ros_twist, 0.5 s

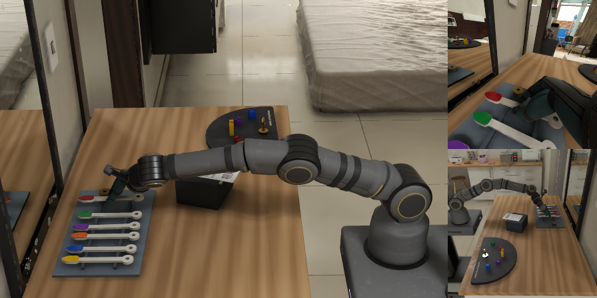R 731 -91 889, 62 0 -79, -1 -100 0, 1, tips 13 30 104, 14 50 105, 6 37 55. Base. Camera 402 1337 1852, 3 -86 -50, -100 -2 -3

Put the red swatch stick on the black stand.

twist: {linear: {x: -0.093, y: -0.094, z: 0.122}, angular: {x: -0.02, y: 0.04, z: 0.18}}
gripper: {position: 0.000}
thumb: {thumb_x: 0.000, thumb_y: 0.000, thumb_z: 0.000}
index: {index_x: 0.000, index_y: 0.000, index_z: 0.000}
middle: {middle_x: 0.000, middle_y: 0.000, middle_z: 0.000}
cmd_vel: {linear: {x: 0.000, y: 0.000}, angular: {z: 0.000}}
